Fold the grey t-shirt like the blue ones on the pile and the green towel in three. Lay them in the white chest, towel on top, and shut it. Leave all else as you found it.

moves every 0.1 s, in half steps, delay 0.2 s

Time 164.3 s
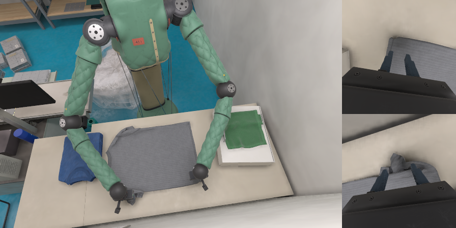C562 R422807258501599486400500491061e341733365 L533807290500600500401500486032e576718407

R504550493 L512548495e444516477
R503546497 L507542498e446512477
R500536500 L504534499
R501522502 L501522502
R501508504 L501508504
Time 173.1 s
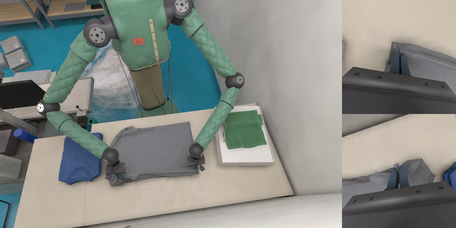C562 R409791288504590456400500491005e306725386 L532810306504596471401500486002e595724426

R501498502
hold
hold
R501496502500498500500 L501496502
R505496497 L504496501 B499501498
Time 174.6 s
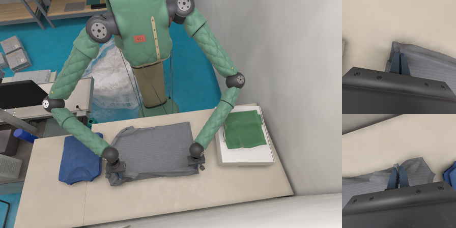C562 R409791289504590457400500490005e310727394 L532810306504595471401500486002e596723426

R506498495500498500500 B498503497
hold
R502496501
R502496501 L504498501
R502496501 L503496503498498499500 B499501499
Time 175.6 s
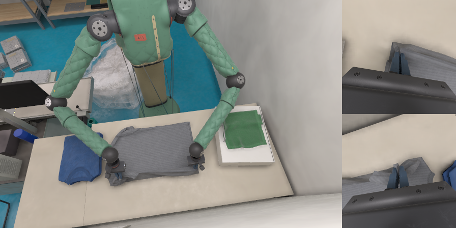C562 R409791289504590457400500491005e312728397 L532809306504595470401500486002e596723426

R507496496 L506496502500498500500 B498502497
R507496496 L506496500 B498502497
R507496496500498500500 L506498500 B498503497
R508496494 L506496500 B498503497
R508496494498498499500 L506496500500498500500 B497503496
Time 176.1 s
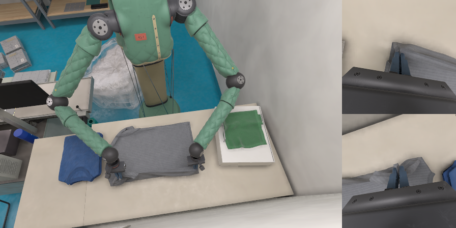C562 R409790289504590457400500491005e314729398 L532810306505595470401500486002e596723426

R509496492 L508496500 B497503496
R508496494500498500500 L506496500500498500500 B497503496
R509496492 L509496499e489496488 B497504496
R509496490499498502500 L509498499500498500500 B497504495
R511496491 L511498499 B497504495
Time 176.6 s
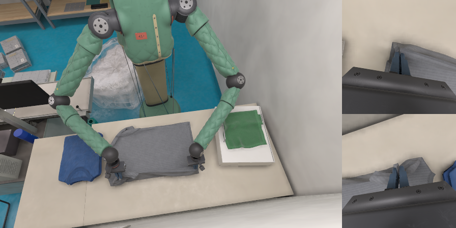C562 R409791289505590457400500490005e315730401 L532810306505595470401500486002e596723426

R509496490500498500500 L508498500500498500500 B496504496
R509496492 L508496500 B496504496
R511494493500498500500 L508496500500498500500 B497504495
R511496493 L509496499 B497504495
R509498490500498500500e521502479 L509498497500498500500 B496504495
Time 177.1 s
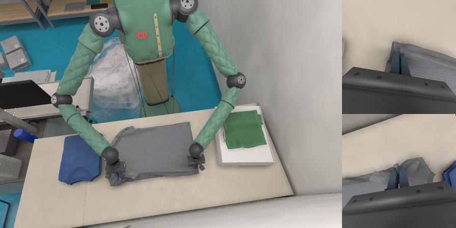C562 R409791289504590457400500491005e318731403 L532809306505595470401501487002e596722426

R509496490498496499500 L509498499 B496504495
R509494490 L508496500499498502500 B497504495
R511496491500498500500 L511494499 B497504495
R511496491 L511498499500498500500 B496504495
R511496491500498500500 L509498499 B496504495
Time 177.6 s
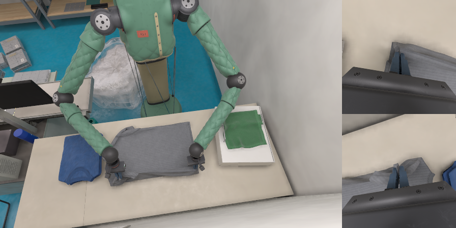C562 R409790289504590456400500490005e320731406 L532809306504595471401500486002e597722425

R509494490 L508496500498498499500 B497504496
R509494490500498500500 L509496499 B497504496
R509496492 L509498499500498500500 B497503495
R508496494500498500500 L509496499 B497503496
R506498494 L506496500500498500500 B497503496
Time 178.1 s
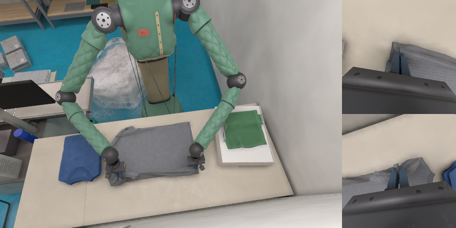C562 R409790289504590457400500490005e323731408 L532810306504595470401500487002e597722425

R508496494 L508496500 B497503496
R510496495498498499500 L508496500500498500500 B498503497
R510494495 L508496500 B498503497
R508496494 L506498500 B498503497
R506496495500498500500 L506498500 B498502497
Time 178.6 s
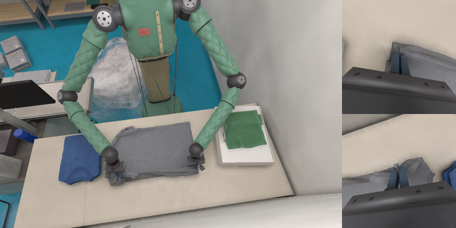C562 R409791289505590456400500490005e325732410 L532809306504595470401500486002e597722425

R503496497 L504498501500498500500 B498502498
R503496497 L504496501 B498502498
hold
R504494499 L504496501 B499501498
R504496499
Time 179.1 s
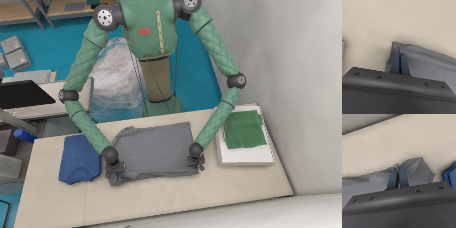C562 R409791289504590457400500491005e326732411 L532809306504595471401500486002e597722425

R504496499
L503498503
B500501499
R504496499500498500500 L504496501 B499502498
R511496493 L509496499500498500500 B497503496
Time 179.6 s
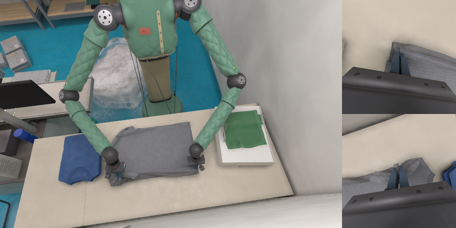C562 R409791288504590457400500491005e327732412 L532810306504595471401500487002e597722425

R514494488499496502500 L513496498500496500500 B495505494
R518496482 L515496498498496499500 B494507492
R521496479500496500500 L520496496498496499500 B493508490
R525496474500494500500 L523498494500496500500 B491510488
R523496472 L523496492500496500500e483496486 B491511487
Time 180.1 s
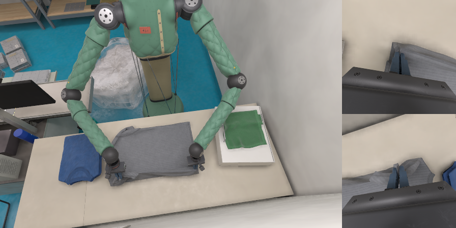C562 R409791288504590457400500490005e330733414 L532809306505595470401501486002e597722425

R525496472500496500500 L523496492500494500500e483496486 B491511487
R526494470498494499500 L521496492500494500500 B491511487
R523496472498494499500 L521500494500496500500 B491510488
R520496475500496500500 L519496493500496500500 B492509489
R519494481500496500500 L516496496500496500500 B493508491
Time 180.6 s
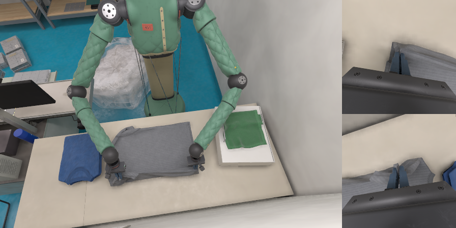C562 R409791288504590456400500490005e337733419 L532810305505595470401501486002e598720424

R513494485 L511496499 B495506493
R508496494 L508498500 B497503495
R505498497
L499498502500498500500
L499496502
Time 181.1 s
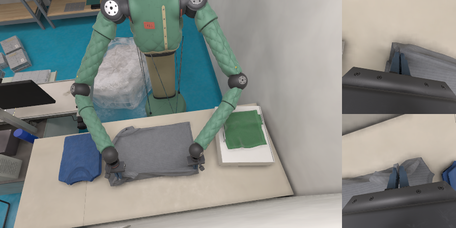C562 R408790289504590456400500491005e342733423 L532810306504595470401501487002e598720423

hold
hold
hold
hold
hold
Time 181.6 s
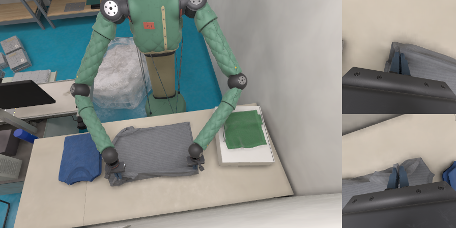C562 R408791288504590456400500491005e342733423 L531809305505595471401501486002e598720423

hold
hold
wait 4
R502492515500498500500 L501494509498500499500
R500490527498496499500 L500492513496500501500
R499486537498496499500 L501488517492500500500
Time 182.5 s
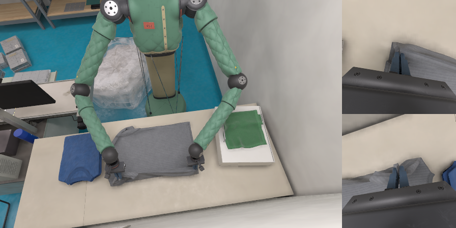C562 R408791288504590456400500491005e342733423 L531809306505595470401501486002e598720423

R497484545498496499500 L502486521490500499500
R496482547496494501500 L501486523490500499500
R497488549496494501500 L501488523492498500500
R499492546498494499500 L500492521492500500500
R499498546498494499500 L502496521490500499500
